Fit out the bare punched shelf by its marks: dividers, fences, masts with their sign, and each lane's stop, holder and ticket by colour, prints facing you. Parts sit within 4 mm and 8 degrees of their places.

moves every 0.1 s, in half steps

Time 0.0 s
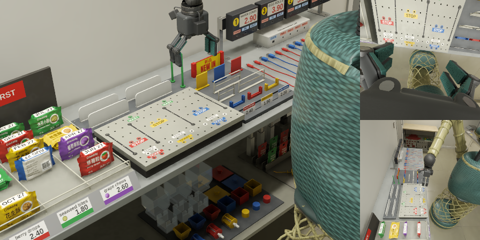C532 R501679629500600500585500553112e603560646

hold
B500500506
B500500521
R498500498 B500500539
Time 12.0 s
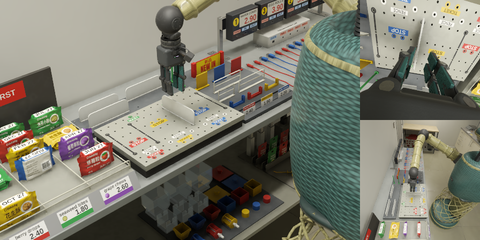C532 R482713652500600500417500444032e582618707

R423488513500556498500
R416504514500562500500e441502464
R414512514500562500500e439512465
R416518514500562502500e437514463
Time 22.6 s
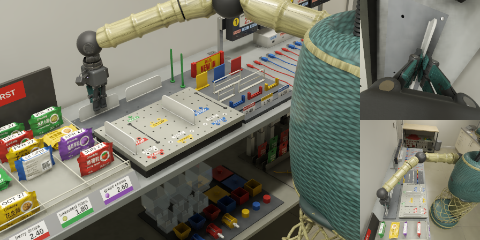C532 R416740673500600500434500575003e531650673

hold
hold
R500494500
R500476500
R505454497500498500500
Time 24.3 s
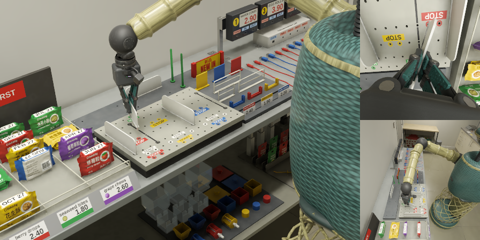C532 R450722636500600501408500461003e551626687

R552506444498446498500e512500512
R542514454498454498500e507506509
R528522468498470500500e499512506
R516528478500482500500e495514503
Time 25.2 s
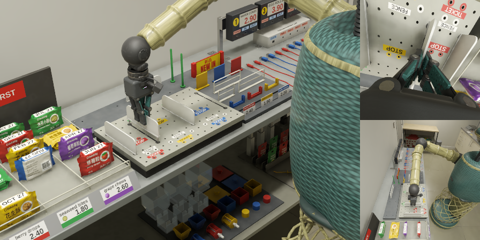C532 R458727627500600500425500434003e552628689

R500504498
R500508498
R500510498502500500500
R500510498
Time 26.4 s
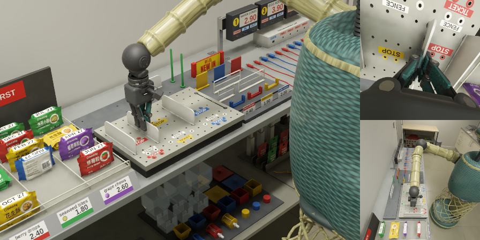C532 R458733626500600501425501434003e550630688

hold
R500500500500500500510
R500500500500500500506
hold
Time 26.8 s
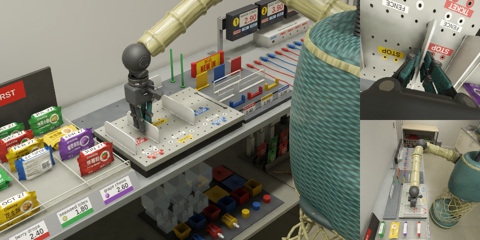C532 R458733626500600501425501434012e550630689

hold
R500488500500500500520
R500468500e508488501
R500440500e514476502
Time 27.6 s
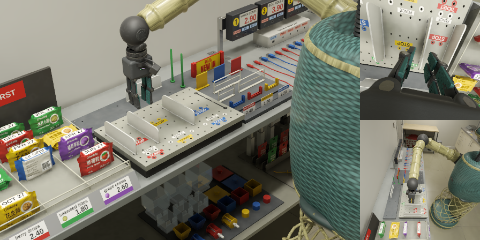C532 R458713631500600501418500442032e557620690

R493490602498556500500e532492526
R494506610500562500500e530500527
R494518608500562500500e526506525
R494522610500562500500e523508522
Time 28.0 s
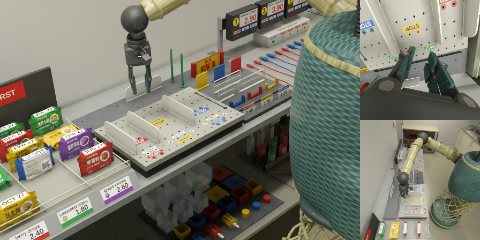C532 R457713654500600500401500483032e564620696

R494522608500562500500e519510519
R494520610500564500500e515512519
R494522610502564500500e511514516
R494524610502562500500
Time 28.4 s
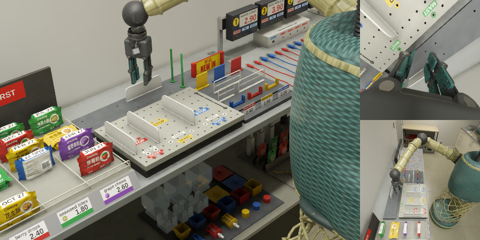C532 R455718681500600500406500535032e567622700

R494526608500562500500
R495528603500558500500
R495532590502552500500e498526510
R495532566502538500500
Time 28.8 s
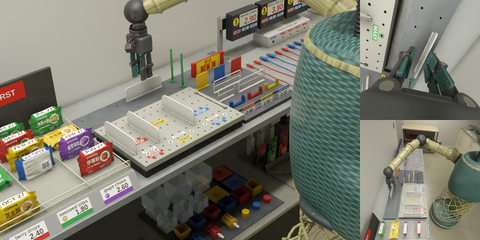C532 R454725702500600499429501570032e567627702

R497536540502522500500
R497530518502510500500
R499514504
hold
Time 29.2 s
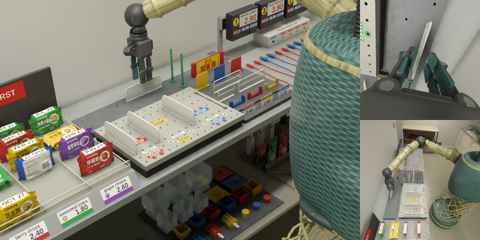C532 R453730706500600499434501575032e566631703

hold
hold
R498510500
R500522498
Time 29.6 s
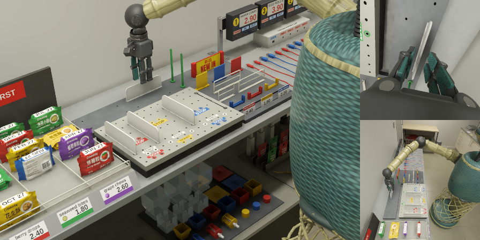C532 R453731706500600500434500575032e566631703

R500536498
R500540500
R500534500e497522506
R500522500500500500468
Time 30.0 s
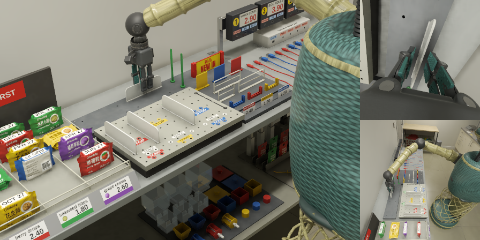C532 R453739706500600500434501575032e565635703

R500512500
R500504498
hold
hold
hold
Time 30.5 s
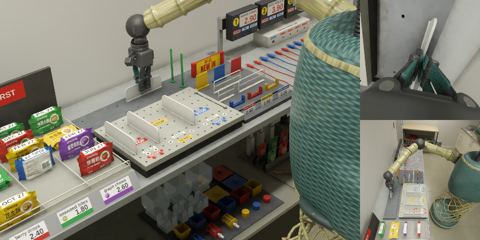C532 R454740706500600499434501575003e564636703

R500494500
R500476500
R505454497500498500500
R525438486500482500500
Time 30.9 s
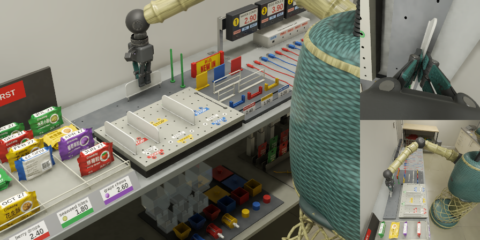C532 R454733705500600500432500573003e566633703

R549430476500464500500e558452520
R571444465500448500500e572456528
R584464461500440500500e578464531
R586482458498438500500e576476531
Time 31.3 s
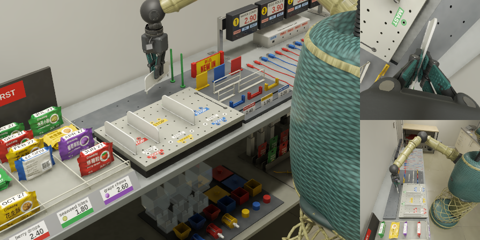C532 R470723698499600501409499542003e580623708

R587490456498436498500e572484530
R586494458500436498500e568490528
R586496458500434498500e569492526
R588498456498434498500e569494524
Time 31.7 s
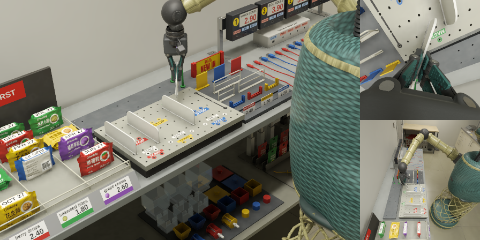C532 R488722689499600501400499495003e595620714

R588498456498434498500e567498523
R586502458498436498500e565504523
R584504459498438498500e561506520
R575508462500444498500e554506517
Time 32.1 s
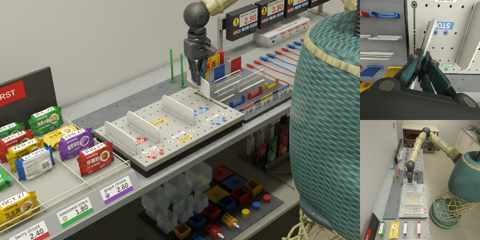C532 R507722680500600500413500451003e610620719

R562512468500454498500e540508513
R542522477498468498500
R524528488498482500500
R509520495500492500500
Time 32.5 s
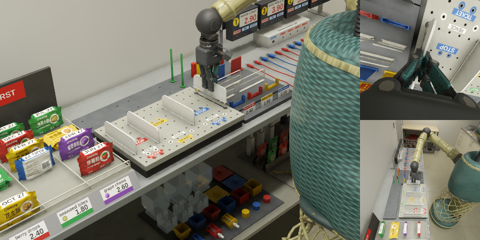C532 R515727676500600500425500434003e616622721

hold
R500500498
hold
hold
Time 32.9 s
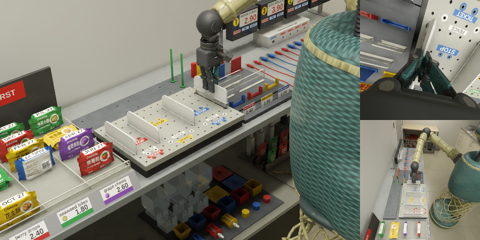C532 R515727676500600500425500434003e615622721

R500502500500500498500
R498506498
R498510498
R500510500
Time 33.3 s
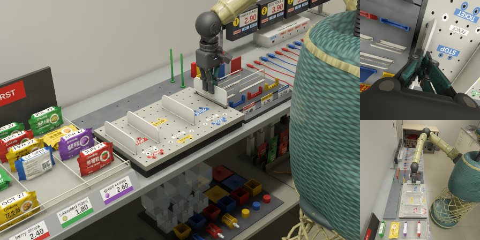C532 R515729676501600500425501434003e614623721

R500510500
R500510500
R500510498
R500508498
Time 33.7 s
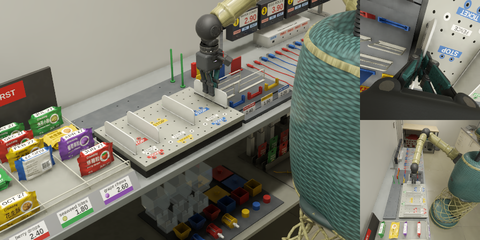C532 R515731676501600500425501434003e614624721

R500508500
R498508500
hold
hold
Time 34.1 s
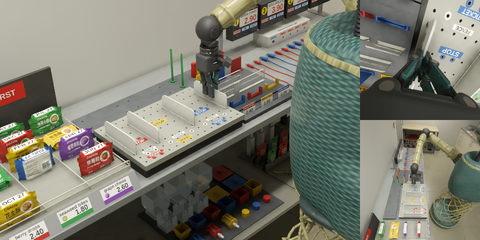C532 R515732676501600501425501434003e613624721

hold
R500502500500500500510
R500502500500500500506
hold
hold
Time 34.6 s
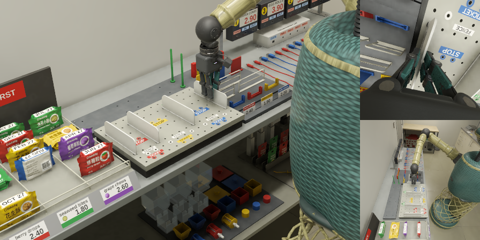C532 R515733676501600500425501434012e613624721

R500486498500500500520e506500501
R500464498e512490498
R500440500e519474493
R500424500e522466489
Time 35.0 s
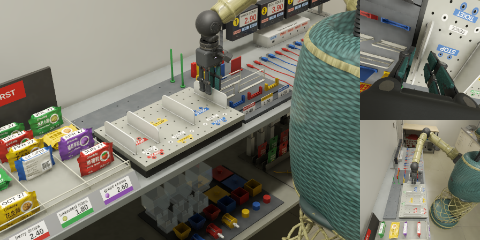C532 R515726676501600500425501434032e615622721

R502430502500510500500e524468492
R507456507500524500500e521476493
R514482514500540500500e521482495
R519500517500556500500e521488497
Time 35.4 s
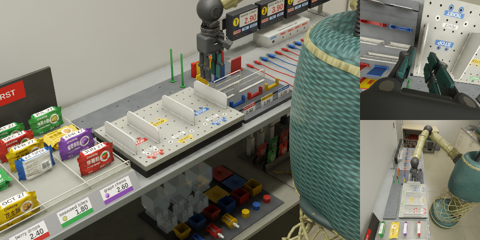C532 R516716677500600500415501448032e621616719

R521506520500562500500e521488497
R521510520500564500500e521490497
R521512522500566500500e521492497
R521514522500564500500e520494499
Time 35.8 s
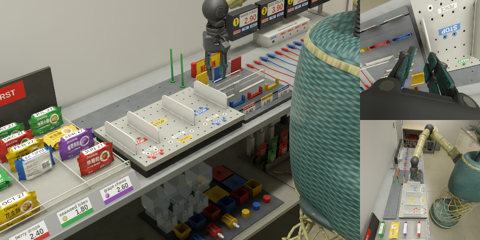C532 R521718682500600500400500493032e625614719

R523516520500564500500
R523518520500566500500
R521520520500564500500e515490496
R519520519500562500500e514498500
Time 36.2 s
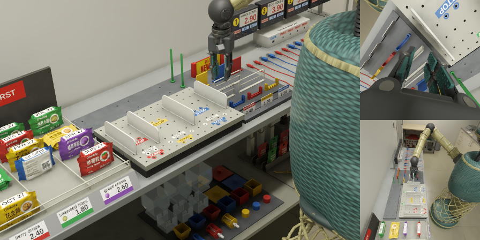C532 R526721686500600500409500541032e629612718

R519522517500558500500e512500500
R517524517500550500500e508500499
R512528512500538500500e504504503
R507532507500524498500
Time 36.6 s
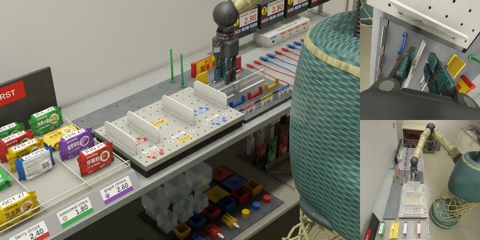C532 R529727690500600499430500571032e631612719

R504528503500512498500
R502514500500506500500
hold
hold
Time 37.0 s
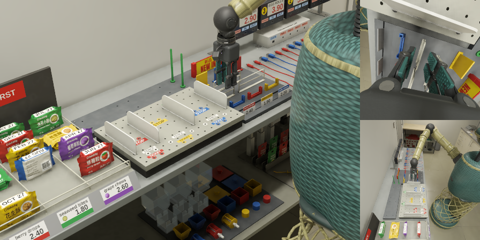C532 R530731691500600499434501575032e630613719

hold
R498510500
R500522500
R500532500
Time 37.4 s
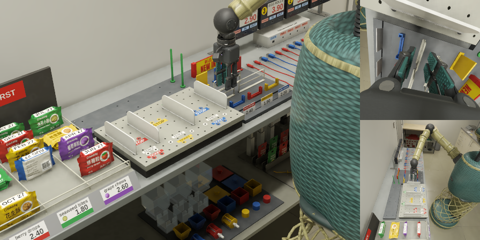C532 R530733691500600499434501575032e629614719

R498536500e487518508
R498534500e488518508
R500524500500498500468e491512505
R500512500e496506501
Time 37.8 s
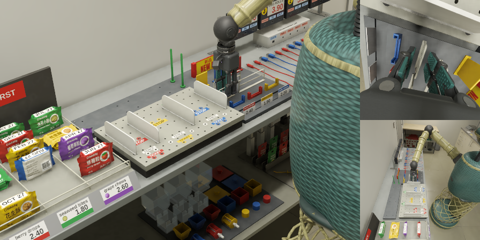C532 R530740691500600499434501575030e626617721

Re498500500
hold
hold
hold
R500494498
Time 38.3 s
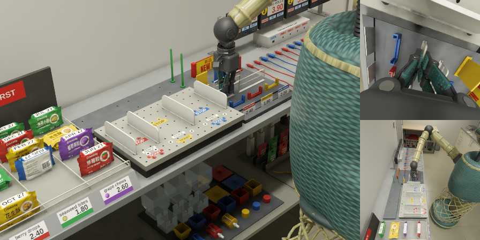C532 R530740691500600499434501575003e626617721

R500476498
R500450500e521482493
R500416500e535468488
R497392495e536458482
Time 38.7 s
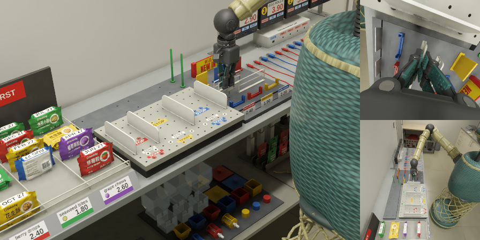C532 R530730691500600499434500575003e631613719

R482390475e514452476
R464404449e481450470
R444430424e442454468
R431454405e417460466
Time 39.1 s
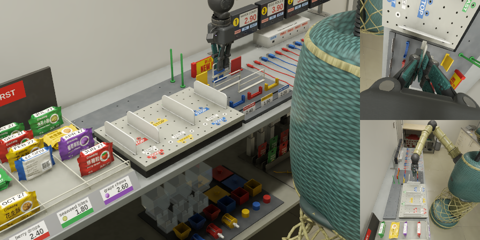C532 R523710681500600500433500575003e628603713

R426474396e401468461
R426484394e399474459
R425488392e396478456
R425488392500502502500e396482452
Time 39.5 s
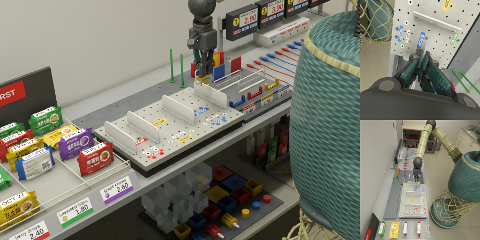C532 R507705659501600500433501575003e606596704

R425490392e399486447
R425490392e400488443
R425490392e403492439
R423490392e405496435
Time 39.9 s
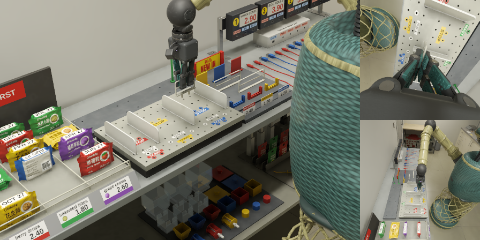C532 R491703636501600500434500575003e584593691

R424492394e408500434
R426494396e410504430
R430512399e412514433
R434534408e414524435
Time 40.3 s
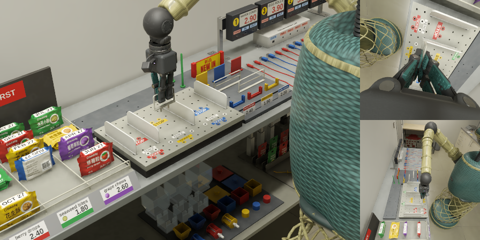C532 R476703613501600500434500575003e564594676

R449554429e424530447
R466566452e440534461
R479576470e451538476
R487580484e458540485
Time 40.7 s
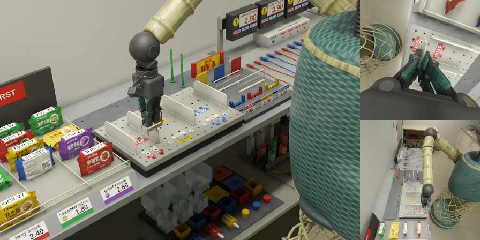C532 R467716601501600500434500575003e550601667

R493572491e469534491
R498556498e479524494
R502528500
hold
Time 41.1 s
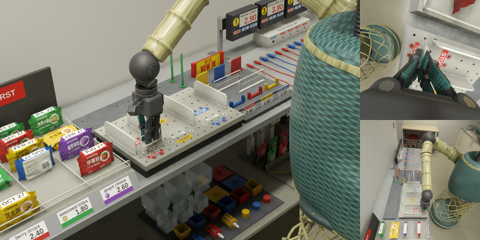C532 R466728600500600500434500575003e545606665

hold
hold
R500502500
R500506500
R500510500
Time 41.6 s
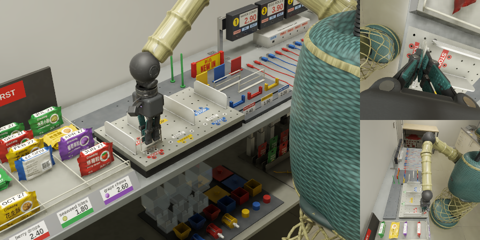C532 R466728600500600500434500575003e545607665

R500510502
R500510500
R500508500
R500508500
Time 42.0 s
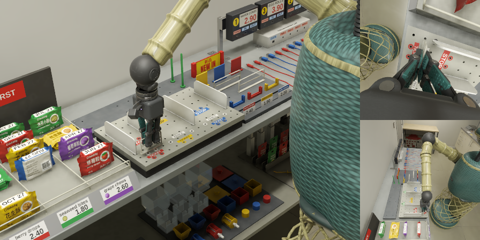C532 R466731600500600500434500575003e544608665

R500508500
R500510498
R500510498
R500508498
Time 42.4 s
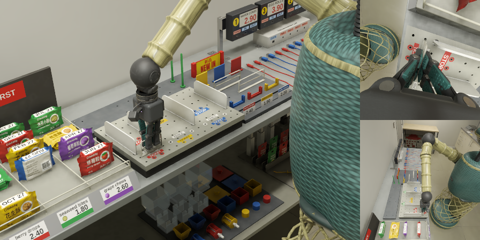C532 R466733600500600500434500575003e543608664

hold
R500502500
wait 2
R500502500500500500510
R500502500500500500506
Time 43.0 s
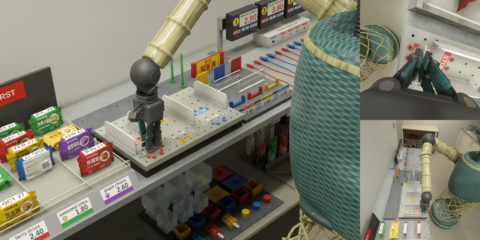C532 R466733600500600500434500575013e543608664

hold
hold
R502486500500500500520
R500462500e515488509
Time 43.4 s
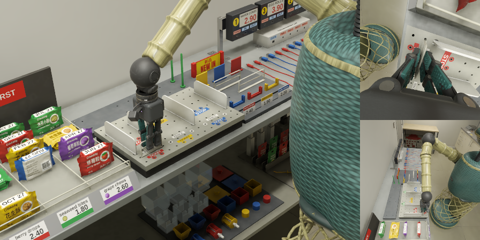C532 R466731600500600500434500575018e543608664

R502432502e526476513
R503406505e536460512
R516410527
R538434565
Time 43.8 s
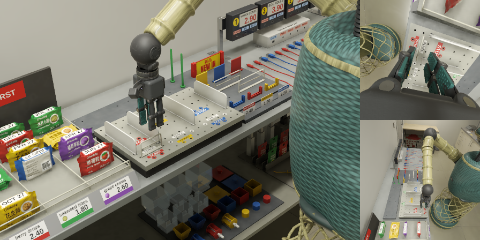C532 R469714604500600500434500575032e551600668

R557468597e579480572
R566492614e583494583
R569508619e586500581
R568514617e585502575
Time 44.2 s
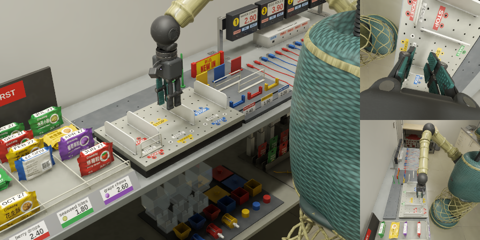C532 R483712628499600499434500575032e569597684

R570518617e587508571
R571518619e590510568
R569518619e593514564
R568516617e594516558
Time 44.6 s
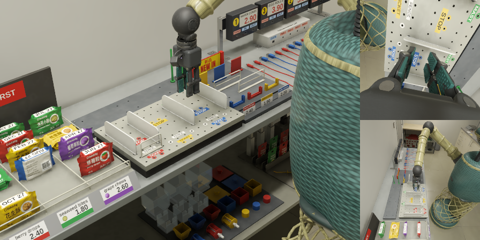C532 R498716654499600499434500575032e589599700

R568516615e595518552
R570516617e597520551
R569516619e598522547
R569518619e597526541
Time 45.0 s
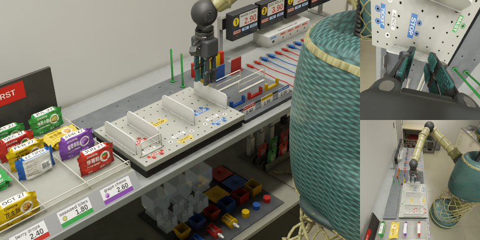C532 R512719679500600499434500575032e611604711

R570518617e596528534
R568518617e592530530
R564520612e583530526
R558526599e569530522
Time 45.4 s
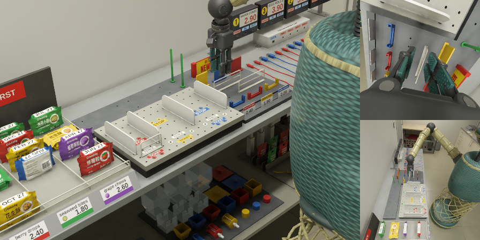C532 R527724703500600499434501575032e631611718

R544530576e548528516
R525536547e522524512
R511530522e503516507
hold
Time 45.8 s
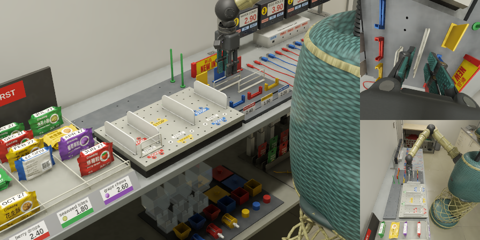C532 R532731713500600499434501575032e638616721

R500502500
hold
hold
R498510500
